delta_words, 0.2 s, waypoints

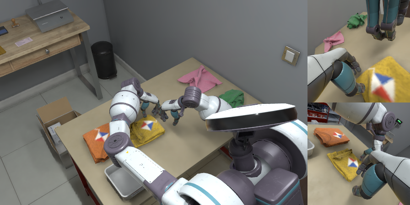R 26 1175 1045, -1 100 0, -81 -1 59, 40, tips 22 28 153, 30 88 155, 6 88 154. L -88 1251 1174, -10 99 -10, -88 -14 -46, 40, tips 21 -27 153, 30 -88 155, 6 -88 155. Base. Camera 1307, -4 70 71, 100 5 0

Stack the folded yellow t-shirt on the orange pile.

R right 20 down 3 away 19 cw 10 open 1t500500500i500501499m500500500 L right 2 down 27 tipaway 0 open 1t500500500i500499500m500501500 B500500500
